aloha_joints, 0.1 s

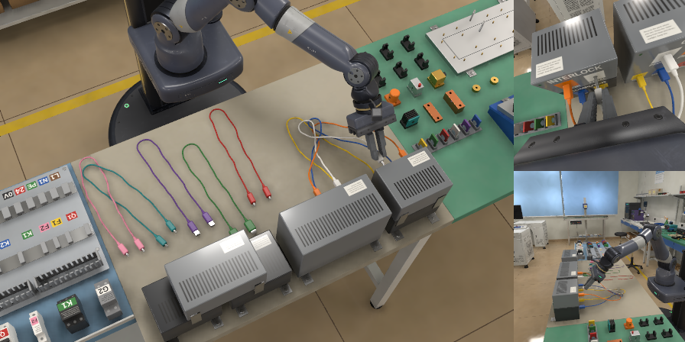R joints -28 47 52 -25 48 41, 709 271 126, 64 -2 -77, -2 -100 1, 13. Torso joints 356. Base. Camera 1267 -398 1503, -42 24 -88, 46 89 2
[-0.496, 0.824, 0.899, -0.439, 0.842, 0.707, 0.11, 0.356, 0.000, 0.000, 0.000]

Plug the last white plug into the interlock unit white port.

[-0.489, 0.845, 0.861, -0.434, 0.849, 0.694, 0.00, 0.356, 0.000, 0.000, 0.000]
